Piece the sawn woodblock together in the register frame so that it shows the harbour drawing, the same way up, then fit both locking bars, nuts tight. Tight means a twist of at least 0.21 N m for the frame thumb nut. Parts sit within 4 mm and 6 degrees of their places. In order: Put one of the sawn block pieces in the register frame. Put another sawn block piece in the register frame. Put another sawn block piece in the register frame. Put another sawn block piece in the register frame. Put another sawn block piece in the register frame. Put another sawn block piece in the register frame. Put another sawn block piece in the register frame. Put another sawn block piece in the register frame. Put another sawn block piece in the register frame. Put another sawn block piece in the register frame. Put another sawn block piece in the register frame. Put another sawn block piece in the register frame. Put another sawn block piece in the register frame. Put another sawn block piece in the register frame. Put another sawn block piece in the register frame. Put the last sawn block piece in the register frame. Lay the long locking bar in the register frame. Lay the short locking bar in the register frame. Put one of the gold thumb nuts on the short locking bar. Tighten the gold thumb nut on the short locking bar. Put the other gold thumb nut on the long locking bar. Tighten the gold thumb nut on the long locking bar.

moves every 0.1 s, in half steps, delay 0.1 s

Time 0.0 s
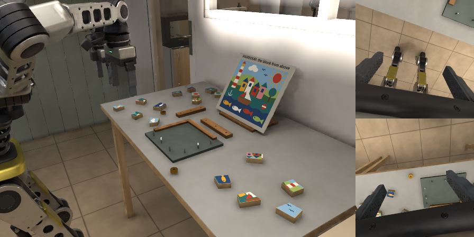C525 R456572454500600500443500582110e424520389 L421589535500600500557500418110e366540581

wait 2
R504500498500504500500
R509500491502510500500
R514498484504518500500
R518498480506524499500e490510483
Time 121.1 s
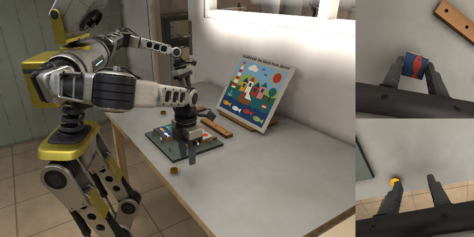C525 R501634451500600500551500414045e463553395 L504637619521596480431501428040e423563629

L478500384498594500500
L476500386500594500500
L474500388500594500500e553514488
L477500390500594500500e563514483
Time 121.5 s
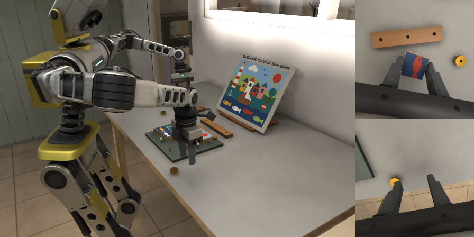C525 R501634451500600500551500414045e463553395 L499637594503596471401500489040e429566628

L477498390500594500500e572516477
L477500392500594502500
L477498394500592500500
L477498394498592500500
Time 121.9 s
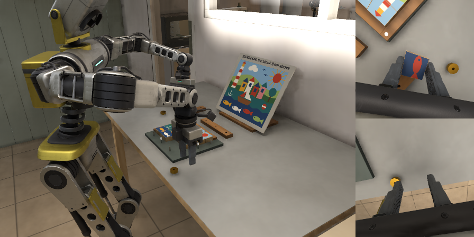C525 R501634451500600500551500414045e463553395 L494636571483596476418500557040e444569623

L479498396498592500500
L481500395500594500500e593516428
L481500395500594500500e594512414
L483500395500592500500e587512405
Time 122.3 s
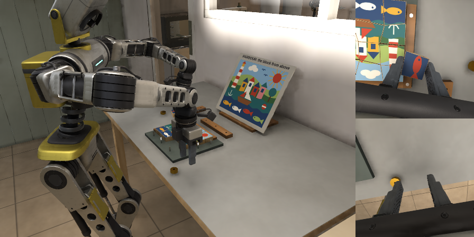C525 R501634451500600500551500414045e463553395 L489636548472596492474500596040e463574611

L483500395500592500500e579510393
L485498397500592500500
L485498397498592500500
L488500403498586500500
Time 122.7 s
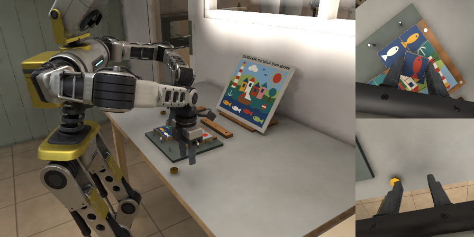C525 R501634451500600500551500414045e463553395 L486636526473596513542500591040e480576588

L489500413500576500500
L493506436500554500500
L496512462500532500500
L498510484498514500500
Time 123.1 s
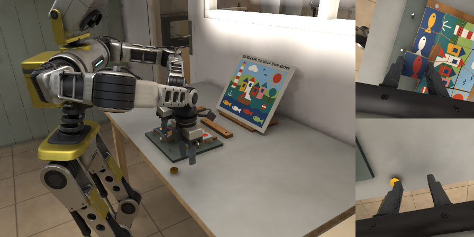C525 R501634451500600500551500414045e463553395 L483636508483595525583500555040e487577565

hold
L500502500
L500502500500500498500
hold
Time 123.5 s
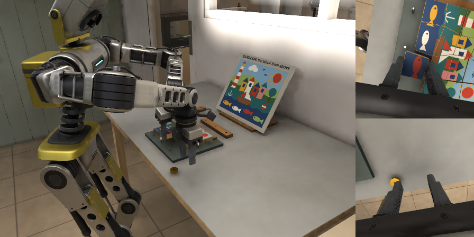C525 R501634451500600500551500414045e463553395 L483638505485596525587500550040e487577563

L500500500500500500500
L500502500
L502516498
L501530494500502500500
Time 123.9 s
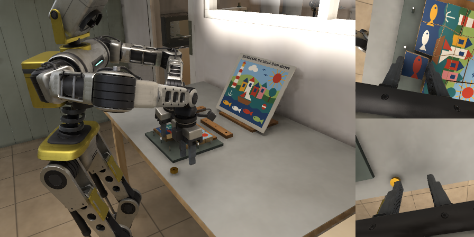C525 R501634451500600500551500414045e463553395 L483638505485596526587500550040e487577563

L500536496
L500532500
L500524502
L498516504
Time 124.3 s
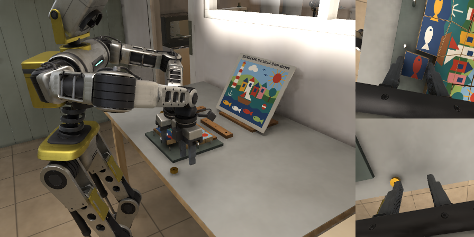C525 R501634451500600500551500414045e463553395 L483645505486596526587500549040e487581562

hold
L500502502500500500503
hold
L500500500500500496500
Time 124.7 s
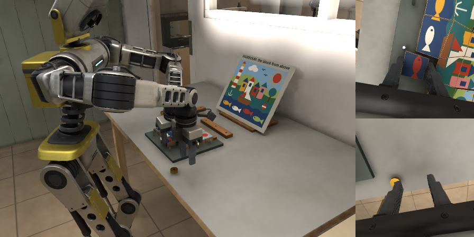C525 R501634451500600500551500414045e463553395 L483647505486596526587500549043e486582562

L500496500494502479500e501488514
L500492500486504461500
L500490500479504456500
L498492500478504460500
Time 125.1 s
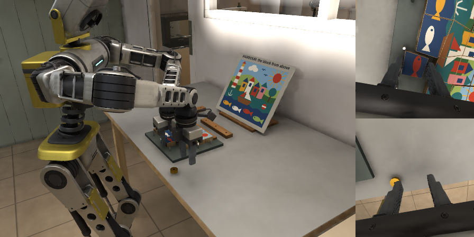C525 R501634451500600500551500414045e463553395 L483646505500598521587489548043e486580565

L500494500486502477500
L502498502495500492500
L511500505
L515500509
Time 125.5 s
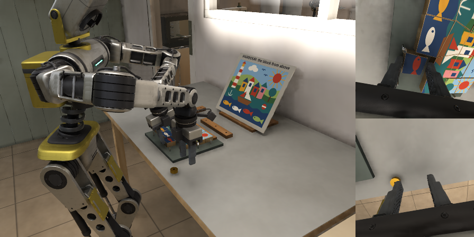C525 R501634451500600500551500414045e463553395 L483645506519598510585478548043e486579570

L515500511
L513500509
L509500505
L504500502
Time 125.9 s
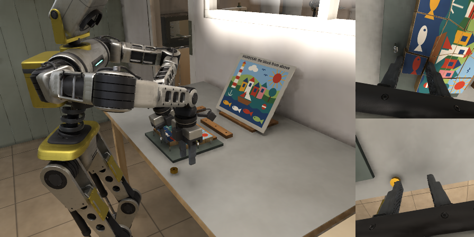C525 R501634451500600500551500414045e463553395 L486645507519598511585478548043e486578572

hold
hold
hold
L498492500
L496482500
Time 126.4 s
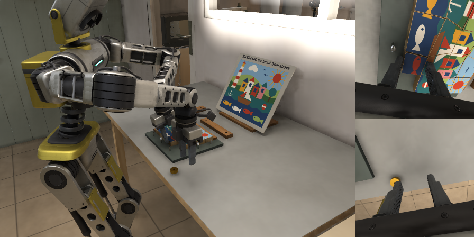C525 R501634451500600500551500414045e463553395 L487645508519598511585478548043e486578572

L497466510500494500500
L499458530500482500500
L501470570498460502500
L501488606496442504532
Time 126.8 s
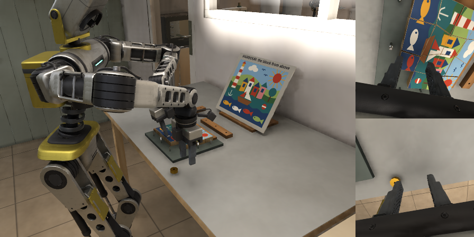C525 R501634451500600500551500414045e463553395 L486638512518598512580478556043e485575575

L499498627496430504500
L498500633496426504500
L498502633496424504500
L500500633496424502500e406478604
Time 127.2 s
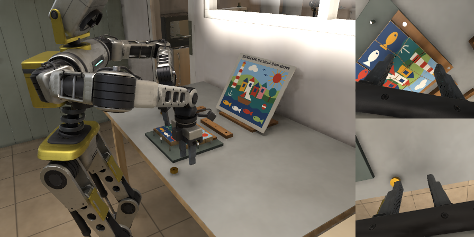C525 R501634451500600500551500414045e463553395 L486637539507599515542483589075e474573599

L500500635496424500500
L500500633496424500500
L500500633494424501500
L502498633496424498500
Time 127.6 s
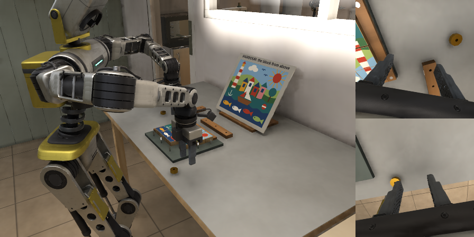C525 R501634451500600500551500414045e463553395 L486637568498599513486487598075e452569619

L502498633496424498500
L502500633496424496500
L502500633496424496500
L502500633498426496500
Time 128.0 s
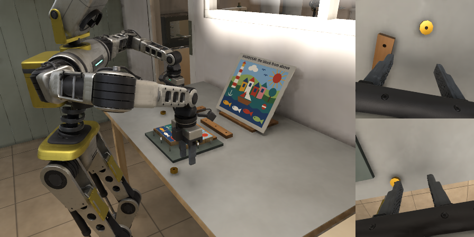C525 R501634451500600500551500414045e463553395 L486637597494600506435492575075e431565628

L504498632498426496500
L504498632499424494500
L504500632499424494500
L505500630499426494500
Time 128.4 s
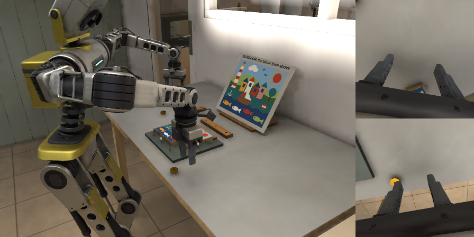C525 R501634451500600500551500414045e463553395 L487637625496600501404496528075e421562629

L505500624502430496500
L505500610502438496500
L502500580502454496500
L503500550502472498500
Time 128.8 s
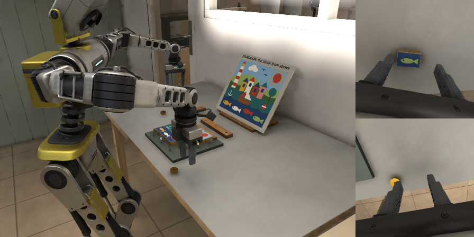C525 R501634451500600500551500414045e463553395 L488637650499600499402499479075e422562629

L502500524502486500500
L501500510
hold
hold
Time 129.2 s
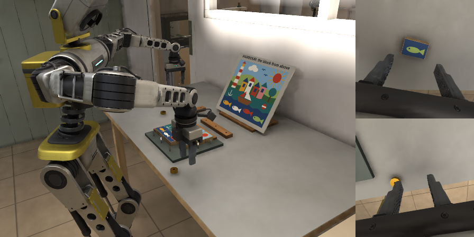C525 R501634451500600500551500414045e463553395 L488637655500600500405500470075e424563629

hold
hold
L504520498
L506542495
